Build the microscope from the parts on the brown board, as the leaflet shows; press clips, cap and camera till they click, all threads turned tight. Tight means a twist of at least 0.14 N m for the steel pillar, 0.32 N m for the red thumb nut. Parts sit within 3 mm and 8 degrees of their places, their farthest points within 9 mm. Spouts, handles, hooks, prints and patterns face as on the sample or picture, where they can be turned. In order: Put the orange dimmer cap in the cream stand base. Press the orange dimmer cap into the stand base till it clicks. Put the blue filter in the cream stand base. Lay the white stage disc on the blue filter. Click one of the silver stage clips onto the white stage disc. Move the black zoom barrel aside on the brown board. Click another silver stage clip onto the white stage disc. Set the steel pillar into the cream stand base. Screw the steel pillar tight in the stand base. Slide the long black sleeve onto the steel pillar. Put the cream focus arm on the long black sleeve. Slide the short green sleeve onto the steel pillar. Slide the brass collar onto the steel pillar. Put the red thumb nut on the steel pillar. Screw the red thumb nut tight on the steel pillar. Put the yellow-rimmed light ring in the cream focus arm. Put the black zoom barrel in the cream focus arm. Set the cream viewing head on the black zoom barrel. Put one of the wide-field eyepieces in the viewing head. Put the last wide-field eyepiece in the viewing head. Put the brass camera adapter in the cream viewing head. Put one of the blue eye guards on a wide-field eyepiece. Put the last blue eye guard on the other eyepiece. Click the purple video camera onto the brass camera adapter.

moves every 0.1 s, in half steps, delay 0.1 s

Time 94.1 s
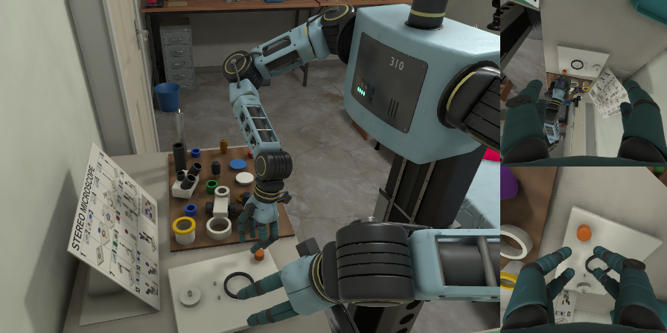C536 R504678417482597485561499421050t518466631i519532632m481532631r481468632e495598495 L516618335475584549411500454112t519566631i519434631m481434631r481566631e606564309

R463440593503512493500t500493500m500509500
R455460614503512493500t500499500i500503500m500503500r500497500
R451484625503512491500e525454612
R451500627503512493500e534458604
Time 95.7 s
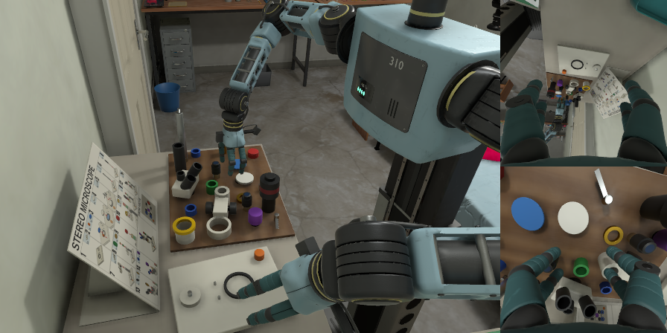C536 R487679501496600496536498407063t518461631i519540631m481540631r481460631e526574549 L516618335475584549411500454112t519566631i519434631m481434631r481566631e606564309

R518528624505512493500
R518532611504512495500
R514534588504508495500
R510534566505506498500
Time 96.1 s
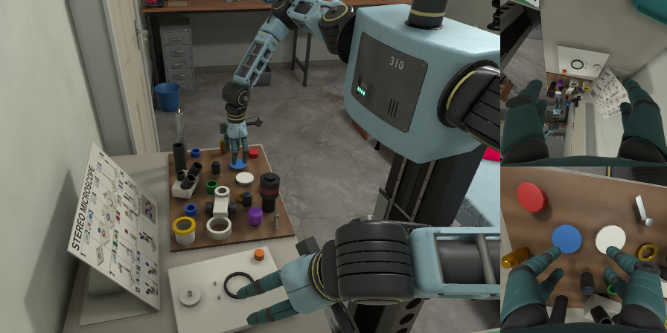C536 R490684520500600498529498404063t518461631i519540631m481540631r481460631e532572551 L516618335475584548411500454112t519566631i519434631m481434631r481566631e606564309

R507532539
R505526521
R505518510
hold
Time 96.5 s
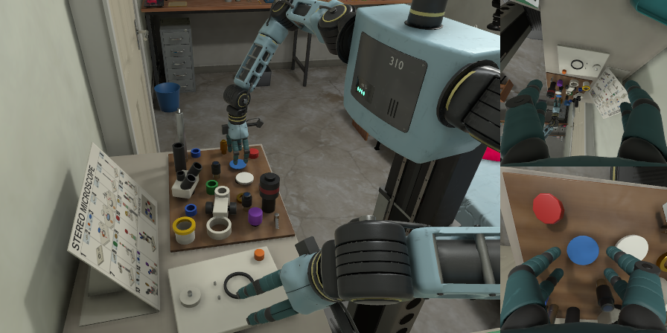C536 R490689526500600500528500404063t518461631i519540631m481540631r481460631e530573550 L516618335475584548411500454112t519566631i519434631m481434631r481566631e606564309

hold
hold
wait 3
R501498496
hold
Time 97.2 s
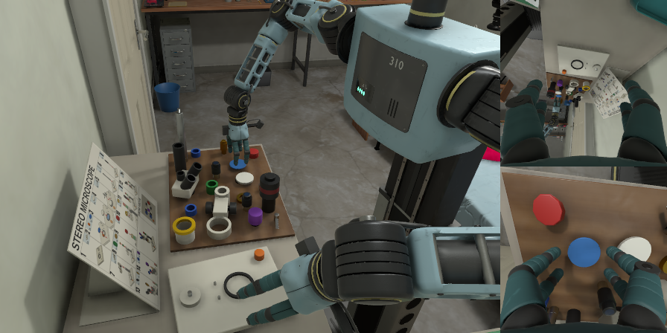C536 R491689526500600500528500404063t518461631i519540631m481540631r481460631e530573550 L516618335475584548411500454112t519566631i519434631m481434631r481566631e606564309

hold
hold
hold
R503520499
R503540499
